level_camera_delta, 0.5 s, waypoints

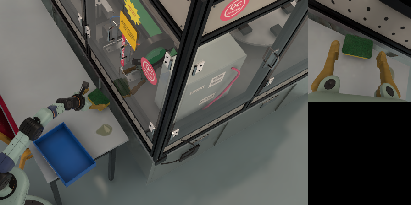R -85 1889 982, 52 69 50, 70 0 -71, 100. Camera 1963, 9 88 46, 99 -10 0

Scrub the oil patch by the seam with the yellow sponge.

R512535515
